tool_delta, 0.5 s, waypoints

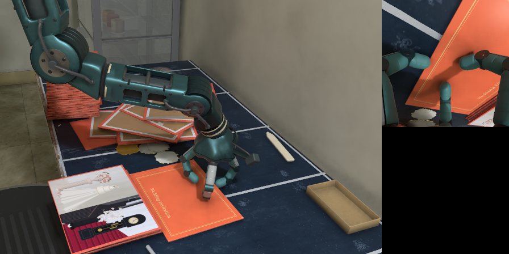R 66 568 746, -10 99 -5, -89 -12 -43, 47, tips 0 -33 137, 27 15 136, -27 16 136. Camera 972, 3 48 88, 100 -6 0

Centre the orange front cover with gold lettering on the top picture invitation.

R500509478500500500499t500503499i500500500m500500499
